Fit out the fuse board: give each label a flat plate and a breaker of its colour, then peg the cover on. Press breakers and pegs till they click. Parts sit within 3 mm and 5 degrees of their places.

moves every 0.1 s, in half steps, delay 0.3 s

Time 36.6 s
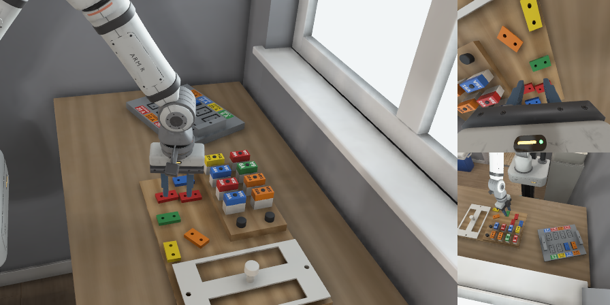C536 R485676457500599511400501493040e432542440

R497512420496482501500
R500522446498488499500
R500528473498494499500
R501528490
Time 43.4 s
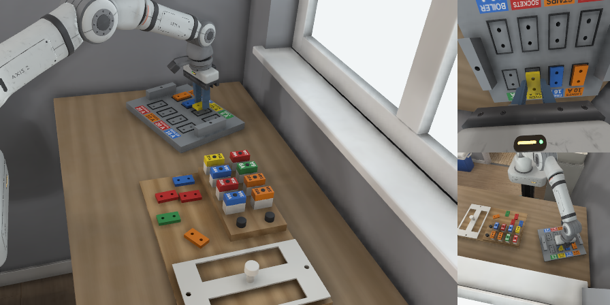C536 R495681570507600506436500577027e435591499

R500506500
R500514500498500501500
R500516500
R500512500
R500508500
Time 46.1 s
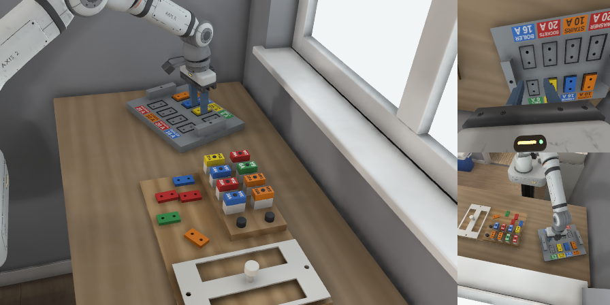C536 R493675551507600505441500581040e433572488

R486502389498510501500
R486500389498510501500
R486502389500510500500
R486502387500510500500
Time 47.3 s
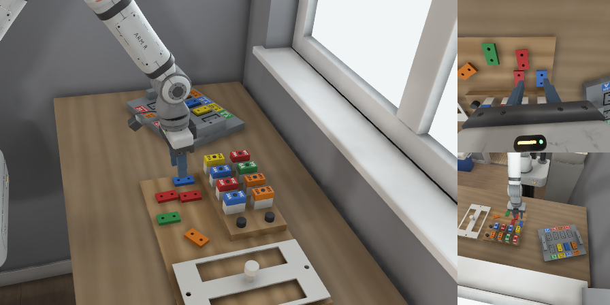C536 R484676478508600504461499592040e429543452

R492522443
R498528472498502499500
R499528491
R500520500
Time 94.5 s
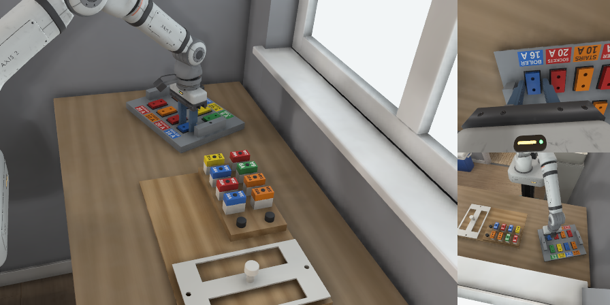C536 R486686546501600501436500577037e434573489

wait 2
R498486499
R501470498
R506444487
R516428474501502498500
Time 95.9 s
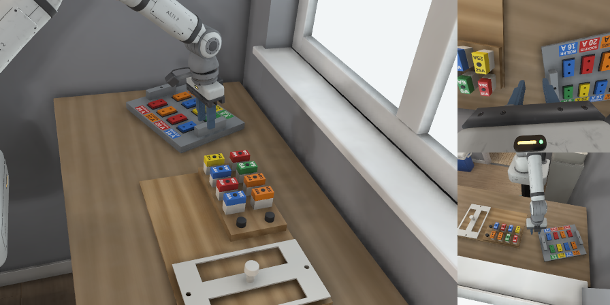C536 R501669522509599505446500584036e434559473

R561488404505514491500
R561488402505514491500
R561490404503514490500
R557492409503514490500
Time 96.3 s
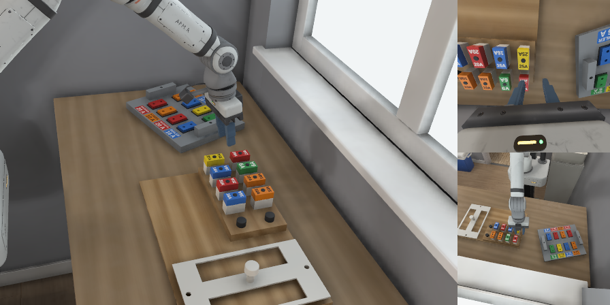C536 R514667501516598507456501590036e438555462

R544502430502512492500
R530514451502508494500
R516524476
R505528491
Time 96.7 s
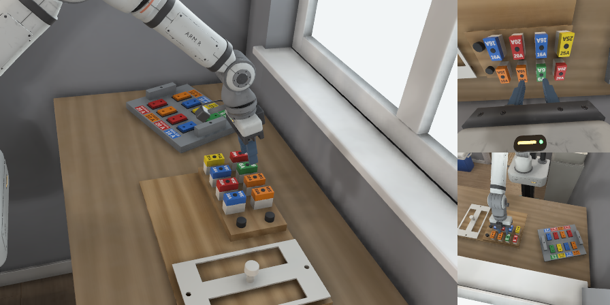C536 R527665481523597508466500594036e442554451

R500520500
hold
R500500500
R500500500
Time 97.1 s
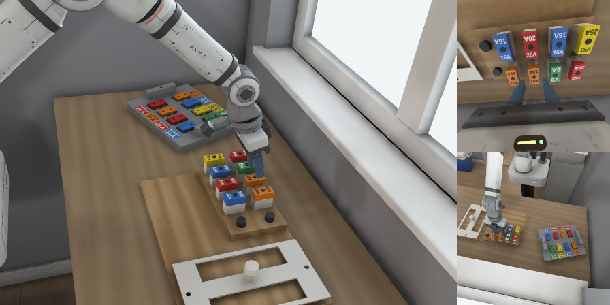C536 R530670476525597508468500595036e445556448

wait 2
R499508502
R501518502
R501530502
R500534500
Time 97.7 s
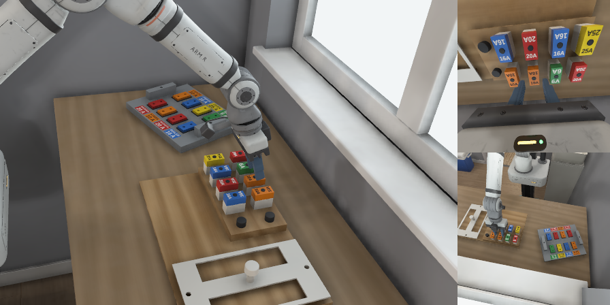C536 R530670476525597508468500595036e445556449

R498532499
R500524500
R500512500
hold
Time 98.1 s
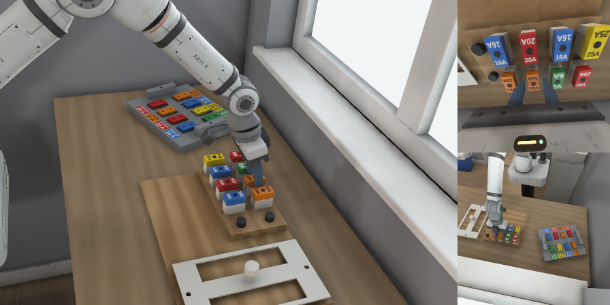C536 R530676477525597508468500595036e448559449

hold
R500498500500500500464
R500500500
hold
hold
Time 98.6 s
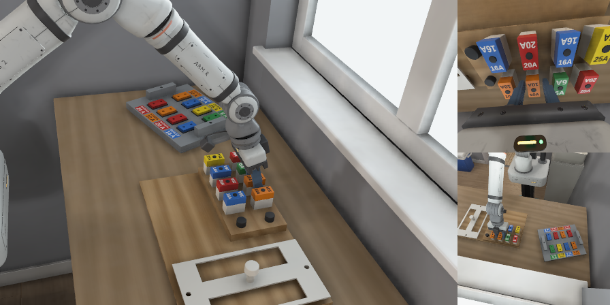C536 R530679477525597508468500595036e449561450

hold
hold
hold
hold
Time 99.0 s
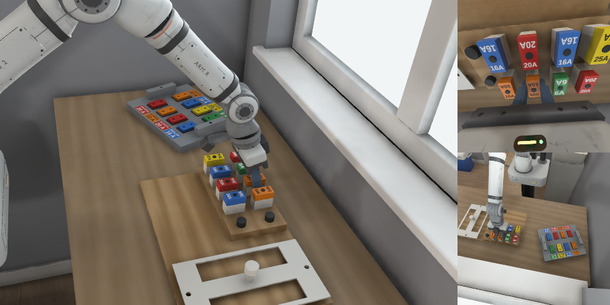C536 R530679477525597508468500595023e449561450

R498488499
R498472499
R499444502
R498422506
R490408520
R483408537
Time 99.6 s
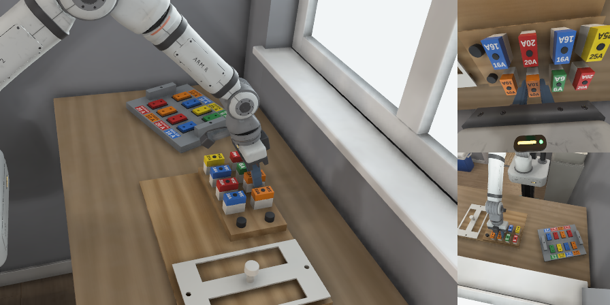C536 R530676477525597508468500595023e448560449

R473424561500496500500
R465444579500492500500
R459472592500490500500
R458494598502488501500
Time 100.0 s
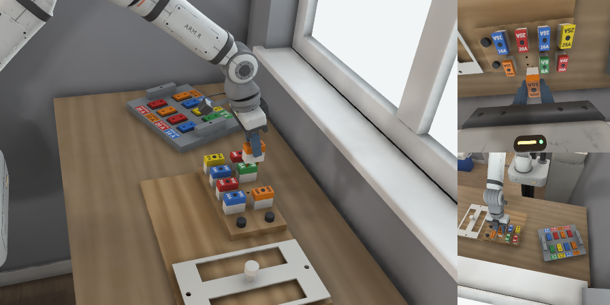C536 R527657482525596508468500595023e440551449

R458508598502490501500
R456512597500490500500
R455514599500490500500
R455514599500492500500
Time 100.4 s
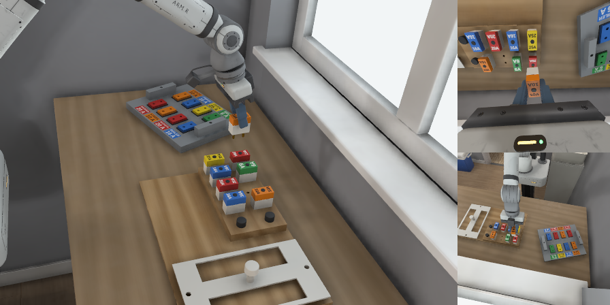C536 R519652502524596510460500592023e434549456

R458514598502492501500
R456514597502490501500
R458512598500490500500
R456514597500490500500
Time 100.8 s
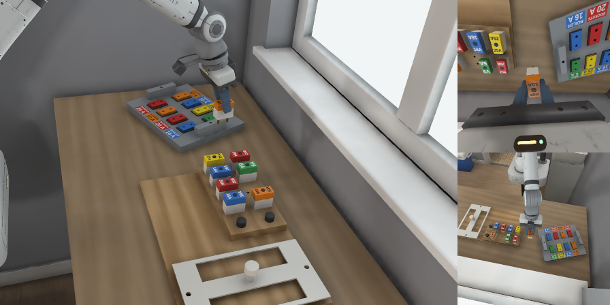C536 R509655523524597511455501589023e431552467

R455514599502492501500
R456514597502492501500
R458512598500490500500
R458514598500490500500
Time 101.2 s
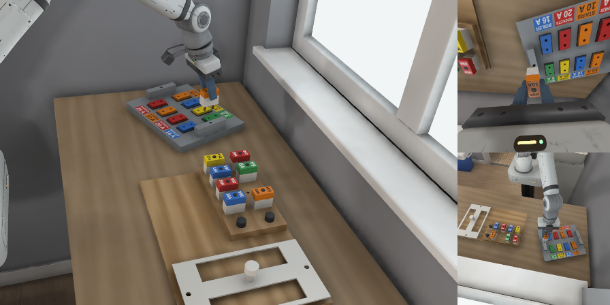C536 R499658545522597513448500586023e429557477

R455514599500490500500
R456514597502490501500
R456512595502492501500
R460514590500492500500
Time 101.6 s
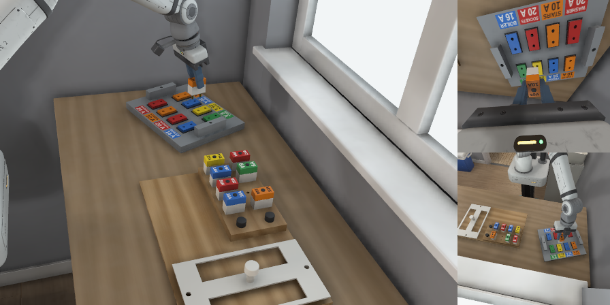C536 R490662566521597514443500582023e426565489

R468522572501494498500
R479530548502496499500
R490528524
R498524508
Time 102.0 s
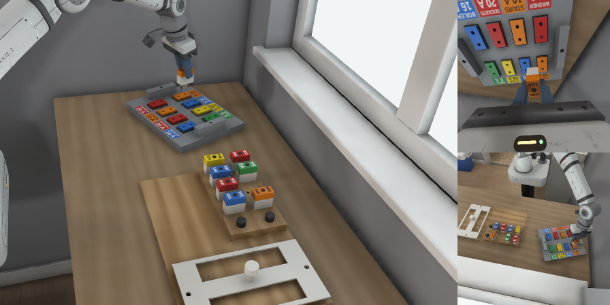C536 R481665586520597515438500578023e423577500

R500516500
R501508498
hold
hold
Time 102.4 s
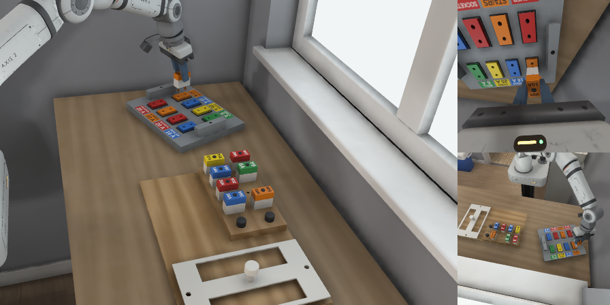C536 R479671591520596517437500578023e422584505

hold
R499504498500498500500
R499512498501498498500
R500516500
R500516500
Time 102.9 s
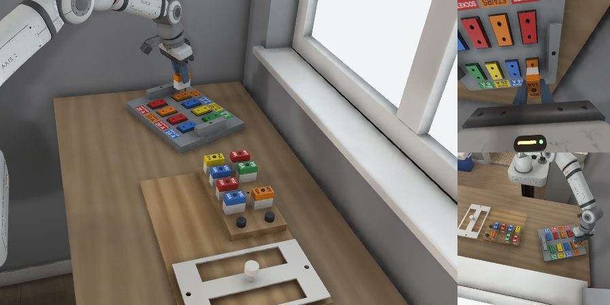C536 R479672590520596517437500578023e422584505

R500520500
R498526499
R498534499
R500540500
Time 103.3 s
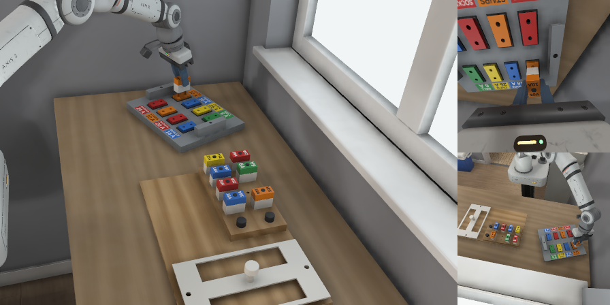C536 R479675590521596517436500577023e422585505

R500542500
R500550500
hold
R500546500
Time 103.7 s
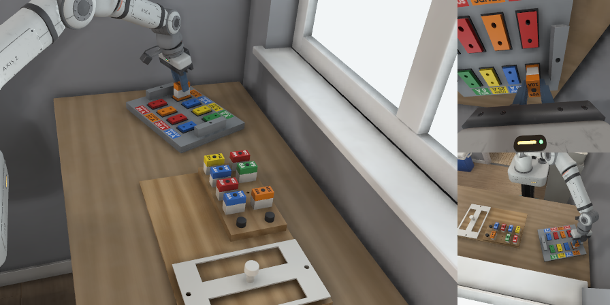C536 R479679590521596517436500577023e423588506

R500530500
R498512499
R498504499
R498500499
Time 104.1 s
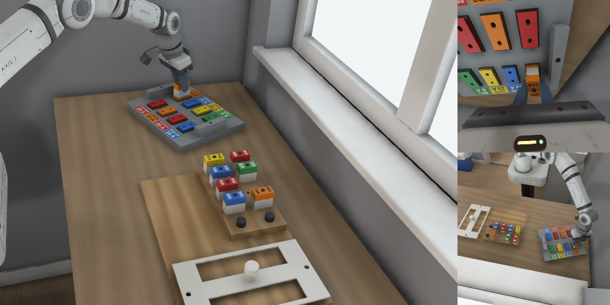C536 R479679590522596518436500577023e423588506

R498498499
R498496499
hold
hold
R498496499498500501512
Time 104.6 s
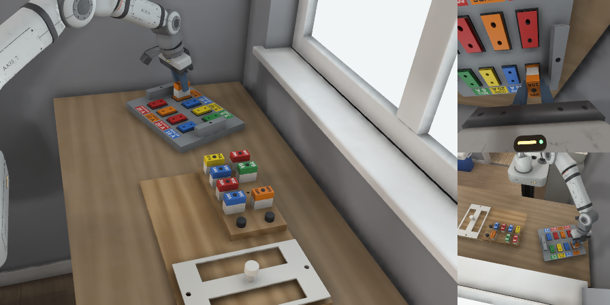C536 R479679590521596518436500577023e423587506

hold
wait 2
R501502498
hold
hold
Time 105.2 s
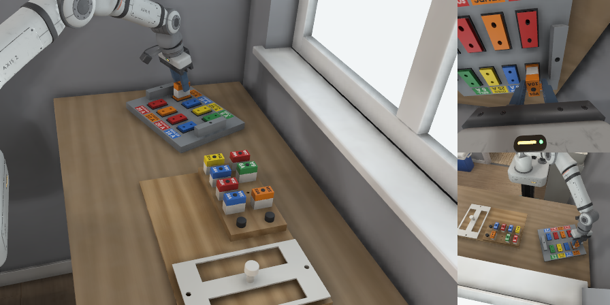C536 R479678590521596517436500577035e422587506

hold
R500488500
R500472500
R501446498
R502424494
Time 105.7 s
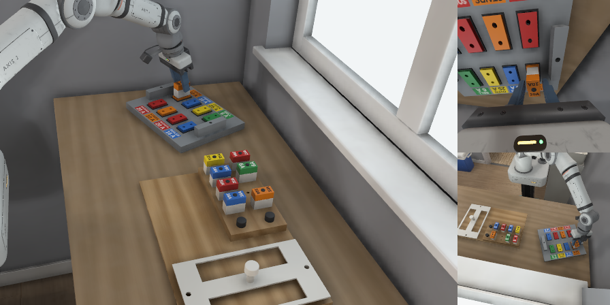C536 R479678590521596517436500577035e423587506

R505410478
R510406461500502500500
R517422438499506502500
R523444419499508502500
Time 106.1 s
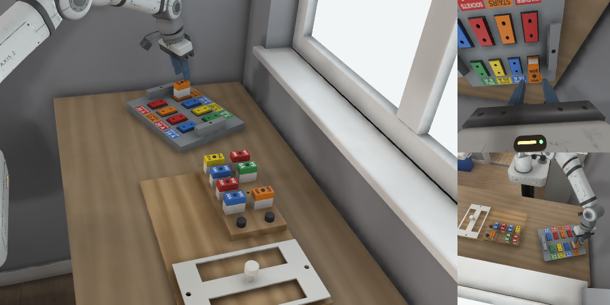C536 R479665589521596517436500577035e422582504

R527472404497510503500
R529490398497512503500
R530504396497512503500
R528510396499510502500
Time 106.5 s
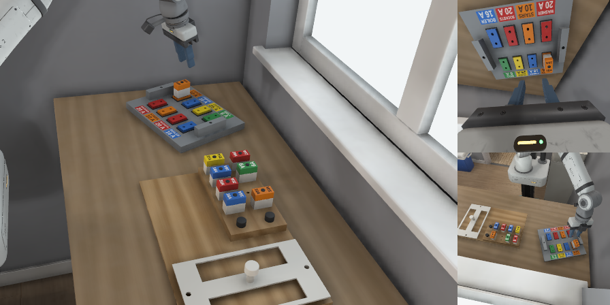C536 R483651575521596516439500580035e421567494

R528512396499510502500
R530512396497510503500
R530512396497510503500
R530514396498510501500
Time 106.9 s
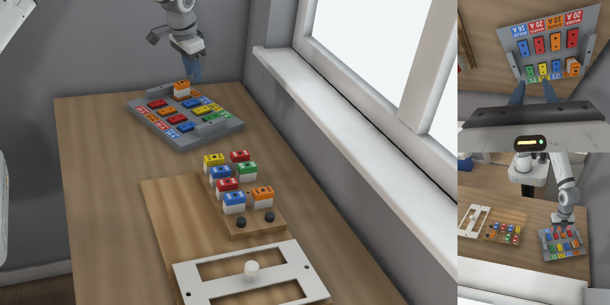C536 R490652552520597514446499584035e422556482

R528512396498510501500
R530512396497510503500
R530512396499512504500
R530512396499512502500
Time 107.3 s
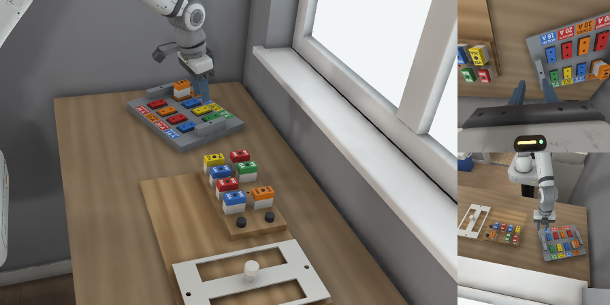C536 R496654530519598511453500588035e425550472

R528512396498510501500
R530512396498510501500
R529514398497510503500
R525520405497510503500
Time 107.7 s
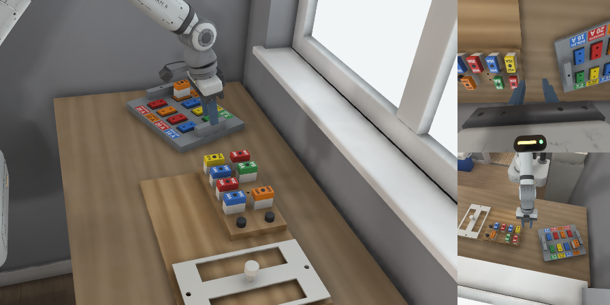C536 R502657508518598509460499592035e428547462

R519536431
R512552455500504500500
R506548479
R502534494
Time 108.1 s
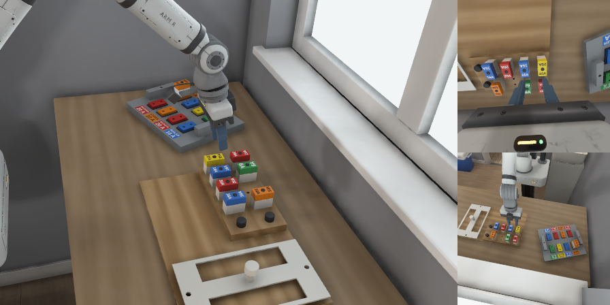C536 R508661487517598506467500594035e431546453

R500518500
hold
hold
hold
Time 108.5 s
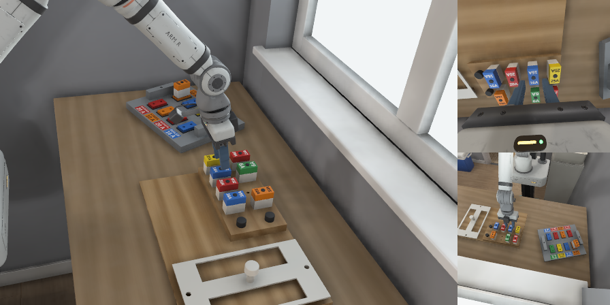C536 R509670483517598506468500595035e436549452

hold
R500510500
R498520499
R500530500
R500534500
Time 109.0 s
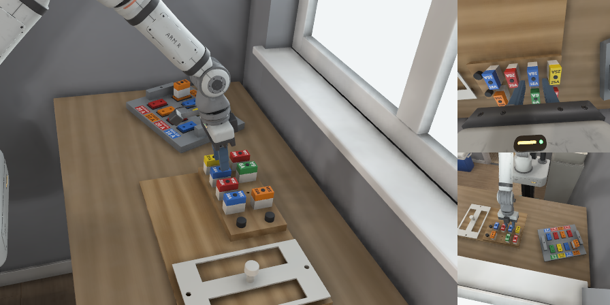C536 R509671483517598506468500595035e437550452

R500532500
R500524500
hold
hold
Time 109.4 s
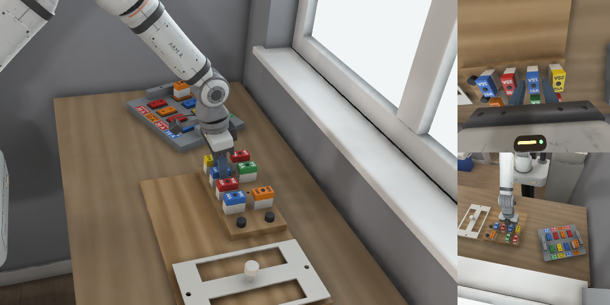C536 R509677483517598506468500595035e440552453

hold
R498500499500500500465
hold
hold
hold
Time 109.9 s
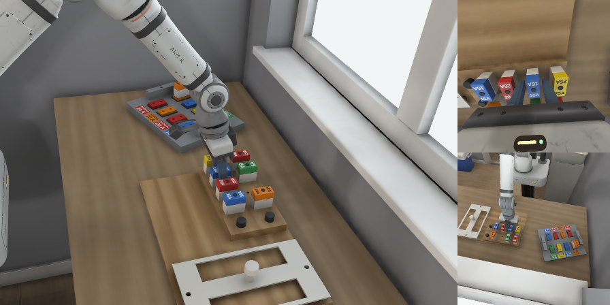C536 R509680483517598506468500595035e441554454

hold
hold
hold
hold
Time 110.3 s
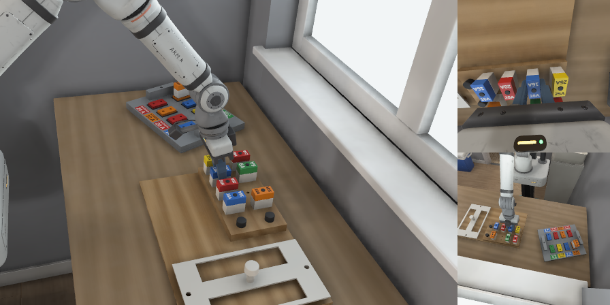C536 R509680483517598506468500595023e441554454

R500488500
R500472500
R499446502
R498424506
R495410522
R490408539
R485424562500494500500
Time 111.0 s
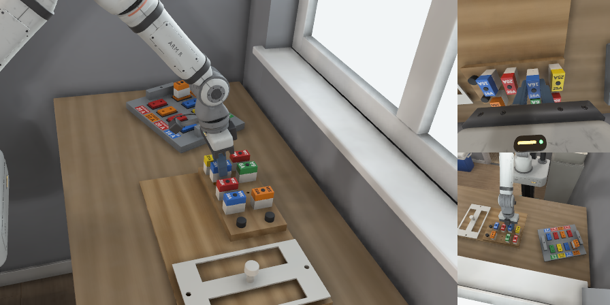C536 R509674483517598506468500595023e438551453

R481448582500490500500
R478476598500488500500
R477496604500486500500
R477510604500488500500
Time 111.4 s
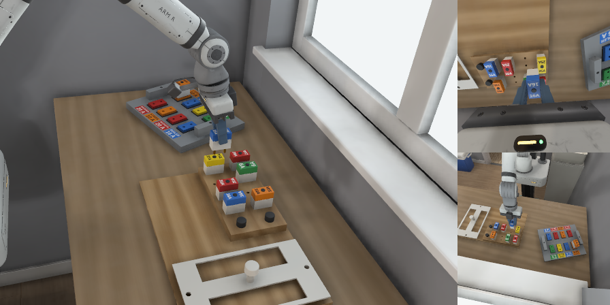C536 R507656491517598506466500594023e430544453

R477516604500488500500
R477518604502488501500
R477518604502488501500
R475518603500490500500
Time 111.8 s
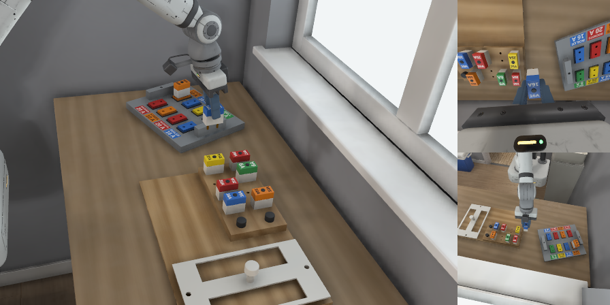C536 R503653513516598507458501591023e428547463

R475518603500490500500
R477518604502488501500
R477518602502488501500
R477518602500488500500
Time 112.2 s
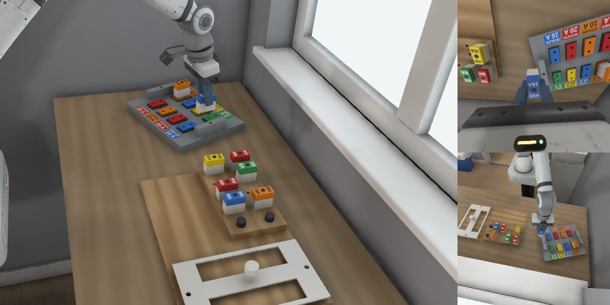C536 R497658535515599508450501587023e428555475

R475516603501490498500
R475516601502490499500
R478518594502490501500
R484524573500492500500
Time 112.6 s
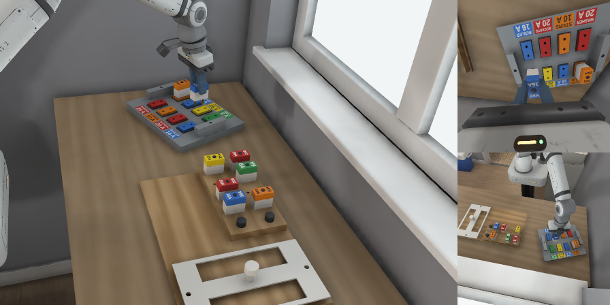C536 R492662557514599509443500582023e428566487

R489532551500494500500
R494530525
R498526508
R500516500
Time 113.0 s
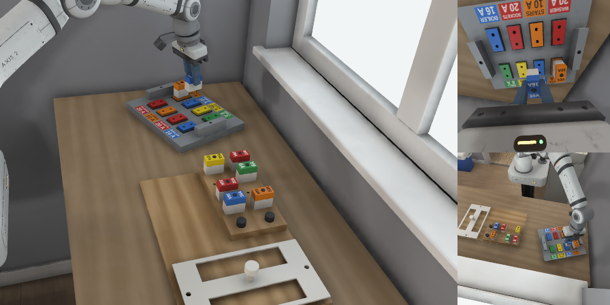C536 R488666577513599510437501578023e428580499

hold
hold
hold
hold
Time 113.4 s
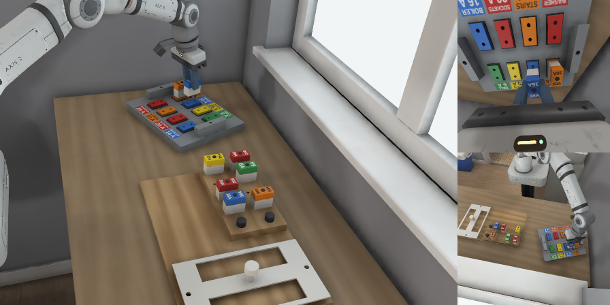C536 R487672580513599511436500577023e428585501

R500500500
R500502500502500499500
R498508499503500497500
R499510498
R498514499
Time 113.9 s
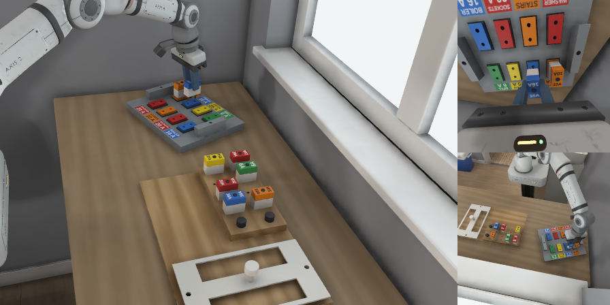C536 R487672580513599511437500577023e428585501

R500518500
R500522500
R500530500
R500538500
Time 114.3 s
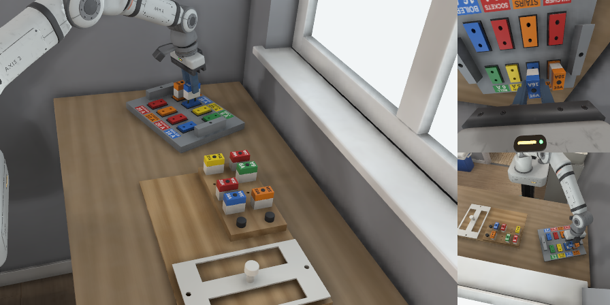C536 R487675580515598512437500577023e428585501

R500538500
R500544500
R500548500
hold
